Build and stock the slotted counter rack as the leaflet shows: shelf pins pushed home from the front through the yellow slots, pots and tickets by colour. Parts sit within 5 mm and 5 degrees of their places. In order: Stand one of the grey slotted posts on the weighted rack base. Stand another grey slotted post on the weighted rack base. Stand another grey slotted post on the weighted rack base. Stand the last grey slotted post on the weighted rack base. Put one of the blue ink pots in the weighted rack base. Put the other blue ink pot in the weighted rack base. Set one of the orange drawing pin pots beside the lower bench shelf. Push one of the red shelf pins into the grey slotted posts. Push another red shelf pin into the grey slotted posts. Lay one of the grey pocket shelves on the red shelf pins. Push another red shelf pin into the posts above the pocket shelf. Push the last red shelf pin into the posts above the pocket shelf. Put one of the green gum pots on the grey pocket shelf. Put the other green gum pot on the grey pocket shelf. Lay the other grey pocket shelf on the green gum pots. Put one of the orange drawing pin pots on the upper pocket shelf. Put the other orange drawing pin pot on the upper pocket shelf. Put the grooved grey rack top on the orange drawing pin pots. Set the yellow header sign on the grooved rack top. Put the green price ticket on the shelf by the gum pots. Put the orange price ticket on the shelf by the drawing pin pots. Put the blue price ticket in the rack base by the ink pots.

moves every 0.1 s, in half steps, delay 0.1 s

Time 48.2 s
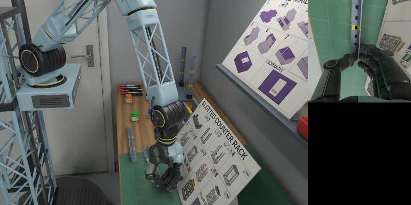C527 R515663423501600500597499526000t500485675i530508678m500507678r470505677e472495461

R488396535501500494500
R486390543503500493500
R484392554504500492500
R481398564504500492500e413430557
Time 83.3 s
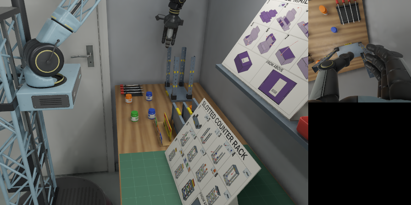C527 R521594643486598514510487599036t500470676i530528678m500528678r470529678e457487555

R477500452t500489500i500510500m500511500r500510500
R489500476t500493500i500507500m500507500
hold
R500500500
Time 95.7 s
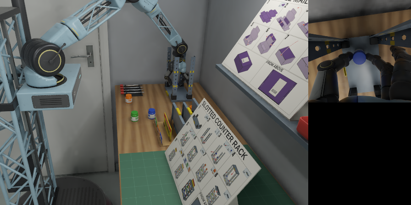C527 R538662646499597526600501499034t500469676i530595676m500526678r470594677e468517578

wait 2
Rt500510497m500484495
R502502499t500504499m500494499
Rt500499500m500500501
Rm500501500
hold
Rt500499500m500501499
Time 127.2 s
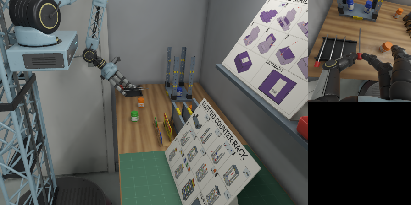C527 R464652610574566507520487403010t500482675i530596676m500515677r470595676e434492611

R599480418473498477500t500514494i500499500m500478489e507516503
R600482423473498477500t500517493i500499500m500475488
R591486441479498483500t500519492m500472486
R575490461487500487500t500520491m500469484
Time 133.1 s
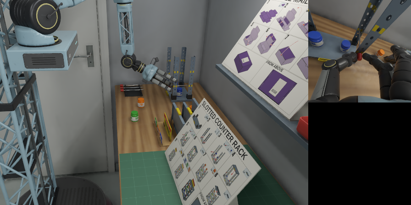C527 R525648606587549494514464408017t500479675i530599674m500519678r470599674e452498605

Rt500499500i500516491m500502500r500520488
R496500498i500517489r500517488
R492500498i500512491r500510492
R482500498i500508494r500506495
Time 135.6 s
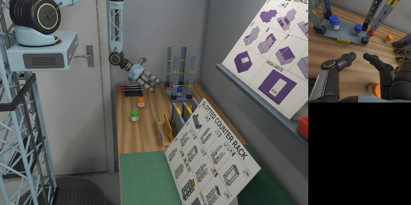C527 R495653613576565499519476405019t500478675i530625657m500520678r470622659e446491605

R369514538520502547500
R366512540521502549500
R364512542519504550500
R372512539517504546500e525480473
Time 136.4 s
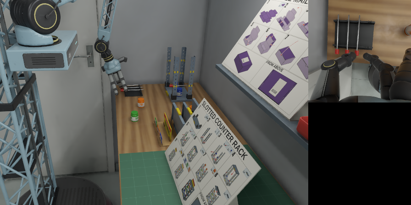C527 R446658627531594514518509402019t500478675i530625657m500520678r470622659e454482596

hold
R496500501501500504500
R502500499
hold
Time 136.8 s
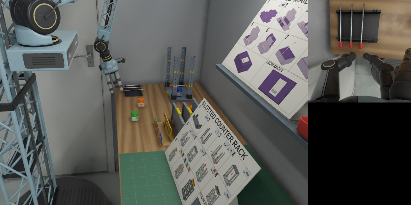C527 R443658628526595516517512402019t500478675i530625657m500520678r470622659e455482595

hold
R501506502
R503512501
R507526500
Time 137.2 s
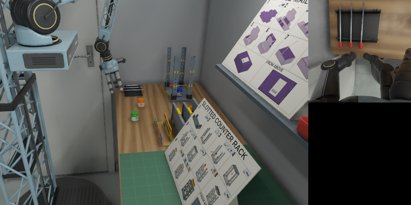C527 R443659629525595516517512402019t500478675i530625657m500520678r470622659e455483595

R508534502
R511536502
R511528502
R516520502
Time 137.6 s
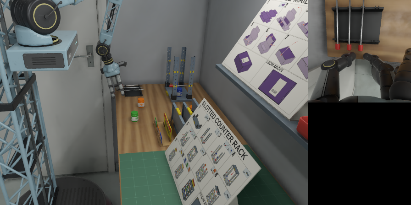C527 R445665629525595516517512402019t500478675i530625657m500520678r470622659e458489596

R518514502
R518508502
R517504503
R514500503
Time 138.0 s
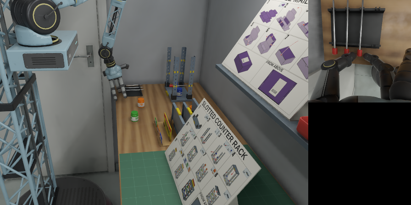C527 R449668629525595516517512402019t500478675i530625657m500520678r470622659e461492596

R510500500t500499501
R506500501t500498501
hold
Rt500500501m500499500r500502498
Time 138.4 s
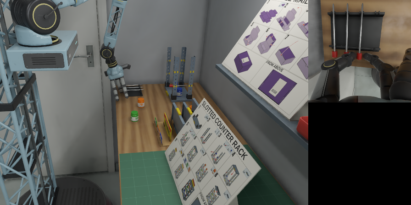C527 R450668630525595516517512402019t500478675i530625657m500520678r470622659e461492595

Rt500504500m500495500
hold
Rt500505500m500495500
Rt500501500m500498500
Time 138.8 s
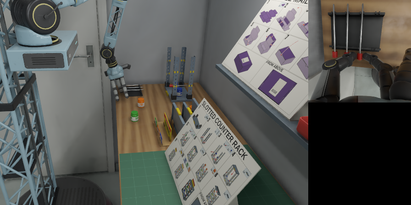C527 R450669630525595516517512402014t500481676i530625657m500518678r470621660e461492595

Ri500496503m500497498r500501499
Ri500495504m500497498r500499500
Rt500501499i500494505
Rt500502499i500495504r500501499
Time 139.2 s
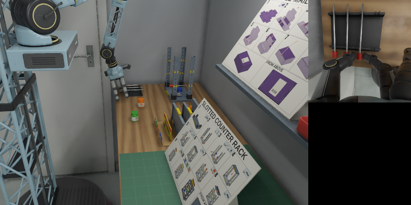C527 R450669630525595516517512402013t500480676i530621660m500517678r470618663e461492595

hold
hold
Rt500501500m500499500r500502498
Rt500499500i500501499m500499500r500500501
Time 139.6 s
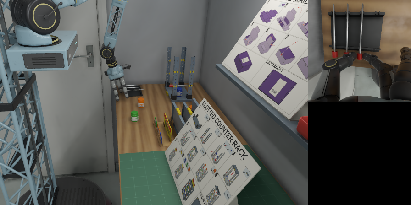C527 R450669630525595516517512402013t500481676i530617663m500517678r470617664e461492596

Rm500501500
Rt500499500
Rt500499500m500501500r500499501
Rt500498500i500501500m500502500r500497503
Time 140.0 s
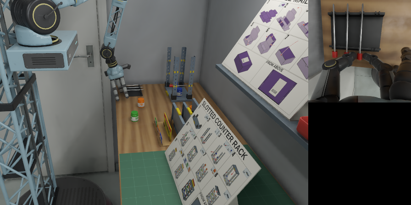C527 R450669630525595516517512402016t500479676i530618662m500518678r470617664e461492596

Rr500498502
Rt500498500
Rt500498500i500499500r500501499
R500502500t500498500i500501499
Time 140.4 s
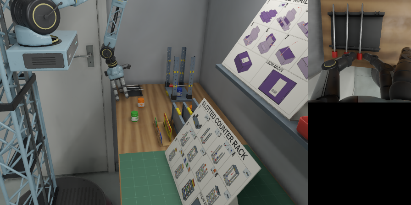C527 R450668630525595516517512402018t500479676i530618663m500520678r470615665e461492596

R500504500t500503500i500506494m500497500r500509492
Rt500504500m500495500
Rt500504500
Rt500501500m500499500
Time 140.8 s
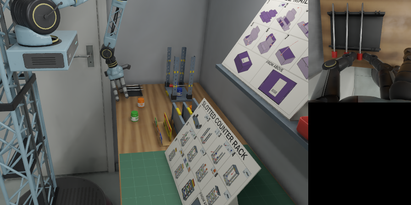C527 R450669630525595516517512402013t500481676i530623657m500517678r470620661e461492596

Ri500499501m500497499r500504497
Rt500501499i500498502r500502498
Rt500502499i500497503m500496498r500500499
Ri500496503m500496499r500498502
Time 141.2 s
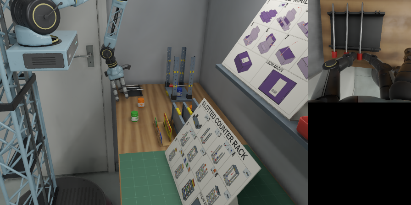C527 R450669630525595516517512402013t500481676i530622659m500517678r470621660e461493596

Ri500495504r500495504
Ri500496504m500497499
Ri500497503r500499501
R499498503501500497500
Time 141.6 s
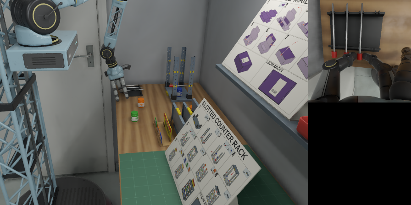C527 R450669630525596515517511402013t500481676i530618663m500517678r470617664e461492596

R499494503
R498486501500502490500
R498478501501504480500e454490529
R495480503498504468500e427500549
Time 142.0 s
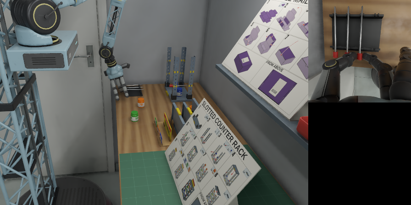C527 R450667630530594515517511402013t500481676i530616664m500517678r470619662e459492597

R493484504495504457500e407516566
R494490502495502453500
R493492500497500453500
R494496499497500461500
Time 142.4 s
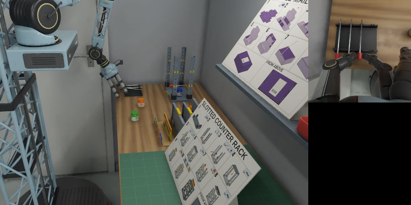C527 R450664630555583513517504402013t500481676i530616664m500517678r470619662e443494608

R496500501498500472500
R498500501499502484500
hold
R499500498499500496500
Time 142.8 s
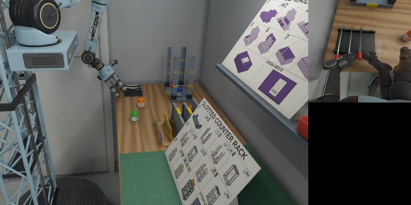C527 R450663630568573512517500401013t500481676i530616664m500517678r470619662e431501616

hold
R500500500
Rt500507498i500499500m500489496
Rt500515494i500497502m500478490r500498501
Rt500522490i500493505m500468483r500495504
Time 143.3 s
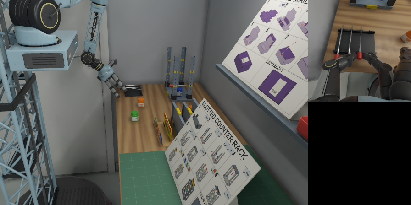C527 R450663630568572512517500402011t500482675i530615665m500516678r470619662e431501616

Ri500492505m500467483r500493505
Ri500492505r500492506
Ri500492505r500492505
Ri500492505r500493505
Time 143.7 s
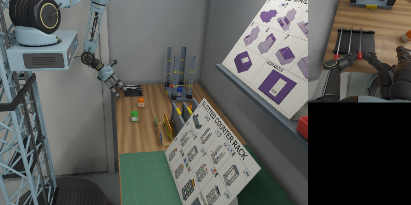C527 R450663630568572512517500402009t500483675i530606670m500515677r470611668e431501616

Ri500492504r500494503
hold
R500496500i500496502r500498501
R500488500i500497501r500495502
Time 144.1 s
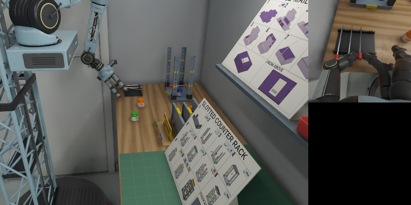C527 R450663630568572512517500402009t500483675i530597675m500515677r470603672e431501616

R504476502503500501500
R511462509506500498500
R528456524515502494500r500495502
R552458545527502489500
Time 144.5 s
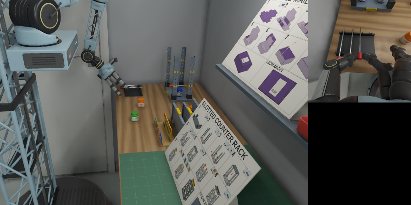C527 R451659631569572513517501402009t500483675i530595676m500515677r470599674e431497614

R579464563537502487500
R602470579548502485500e533518492
R605478576548502485500e535528495
R590486562538500489500e535530495
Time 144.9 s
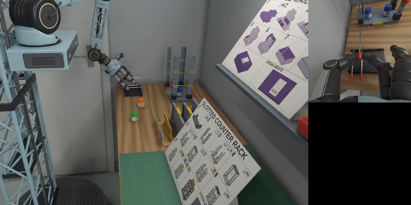C527 R468651646575559530516528405009t500483675i530595676m500515677r470595676e438497612

R566490540524500493500
R541494518
R522498504
hold
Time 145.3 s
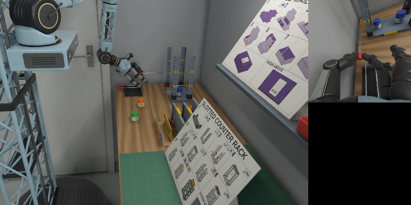C527 R480649653578551537517540410009t500483675i530595676m500515677r470595676e442500610

hold
hold
R503500493
R508500487
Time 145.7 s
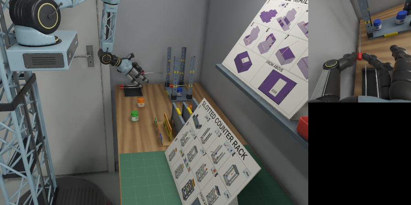C527 R481649653578551538517540410009t500483675i530595676m500515677r470595676e442500610

R513498477502502499500
R517496472502504499500
R518498473
R518498483499502498500
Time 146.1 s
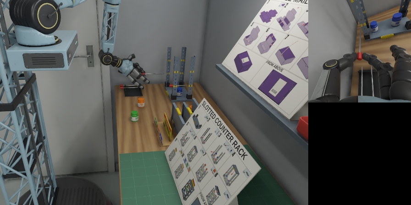C527 R484648648578550537516541410009t500483675i530595676m500515677r470595676e445499609

R517500493499502498500
R517498500
R517498503
R514498503
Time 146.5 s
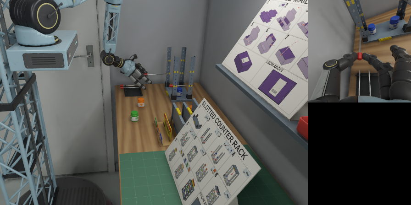C527 R488648648579550536515540410009t500483675i530595676m500515677r470595676e447499608

R507500500
hold
hold
hold
R508500502
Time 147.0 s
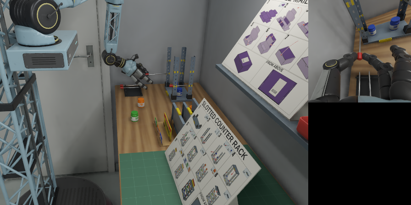C527 R489648648579550536515540410009t500483675i530595676m500515677r470595676e447499608

R519500504e503498498
R539498505e512498492
R553498507e518496488
R563498508e526498485
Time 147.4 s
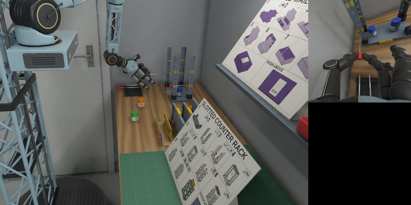C527 R494648649579550536515540410009t500483675i530595676m500515677r470595676e449499606

R564498510501500502500e528500484
R564498510e528502484
R562498509
R548498506
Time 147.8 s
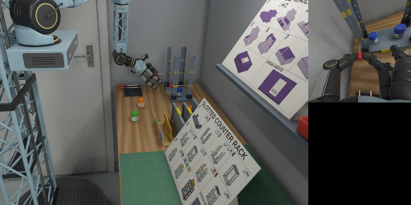C527 R506648651579550536515541410009t500483675i530595676m500515677r470595676e453499604

R529498504
R513500501
hold
hold
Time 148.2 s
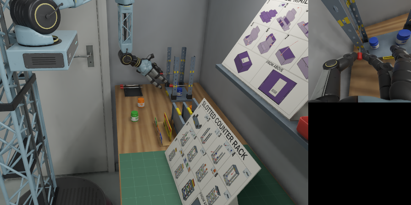C527 R513648652579550536515541410009t500483675i530595676m500515677r470595676e457500602

hold
R500498500498500501500
R503498501
R507500503
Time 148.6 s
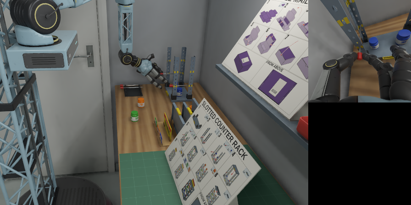C527 R513648652579551535515540410009t500483675i530595676m500515677r470595676e457499602

R511502502
R516500502
R518498502
R516498502501500502500
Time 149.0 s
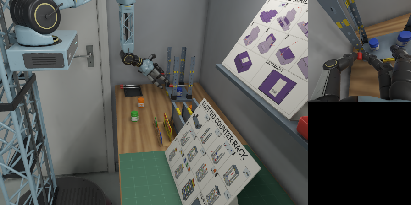C527 R516648652578551535515540410009t500483675i530595676m500515677r470595676e458500601

R508500502
R503500501
hold
hold
Rt500511496m500483493
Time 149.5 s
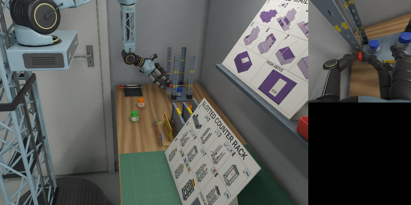C527 R517648653578551535514541410009t500483675i530595676m500515677r470595676e459500601

Rt500501500m500499500
Rt500499500m500501500
hold
Rt500499499
Rm500500499
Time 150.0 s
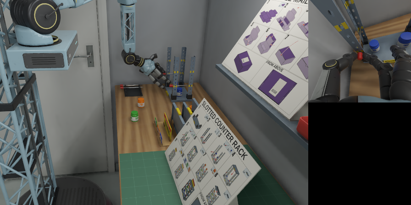C527 R517648653578551536514541410014t500481675i530595676m500518678r470595676e459500601

Rt500498499m500501499
Rt500498500
R497498499m500501500
R492498498t500500501
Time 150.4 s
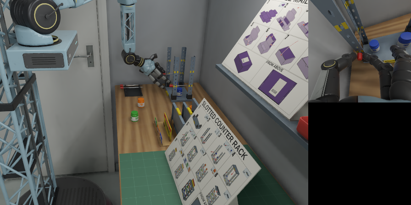C527 R517648653578551536514541410016t500479675i530595676m500519677r470595676e459500601

R482500498t500499501i500514493m500501501r500514493
R472500497i500515492r500515492
R468496502i500516490m500501500r500516490
R475494512t500499500i500515490r500515489e477496513
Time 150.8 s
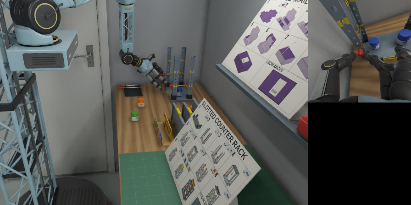C527 R512648653578551536515541410018t500479676i530609668m500520678r470609668e457499602

R488494518i500514490r500512491e479496512
R499494520r500508494e488500508
R507494514i500505496r500505496e498498501
R509496506r500504497e502500499
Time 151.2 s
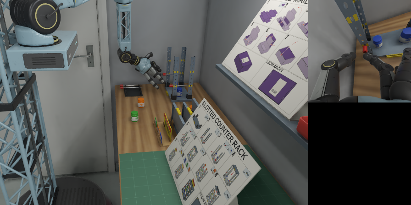C527 R511647656578551536514540410019t500478676i530623658m500520678r470621659e454499603

R507498503e503502498
hold
hold
hold
R493500497
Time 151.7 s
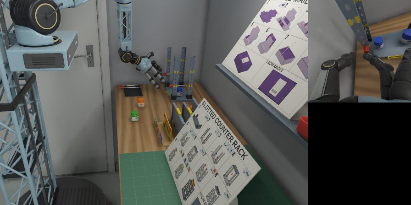C527 R512647657578551535514541410019t500478676i530624657m500520678r470624657e454499603

R484500494
R476498482494498499500i500500499
R476496465487494499500t500497500m500503500
R488492436474486501500t500495500i500502498m500505500
